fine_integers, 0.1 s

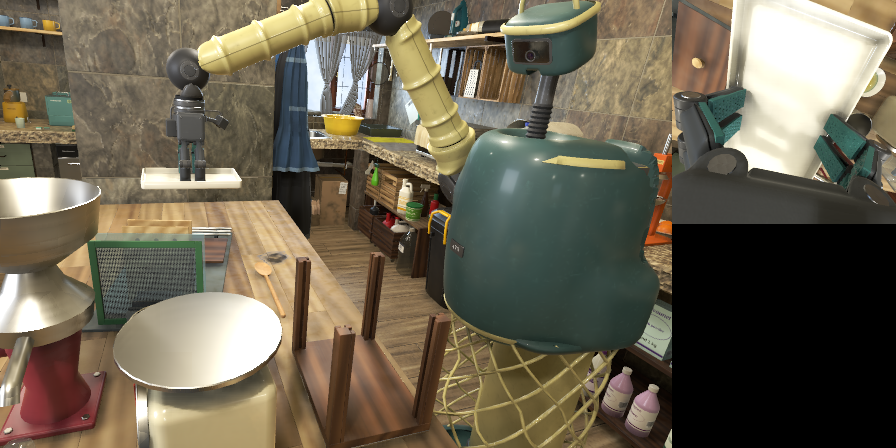R 827 -130 315, 1 0 -100, -13 99 0, 104. Base. Camera 744 831 557, -25 -91 -34, -97 24 8
82728,-13005,31516,-2020,31241,-45,10425,0,0,0

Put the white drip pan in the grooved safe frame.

79809,-8696,31669,-3393,31245,6,10594,1,0,1
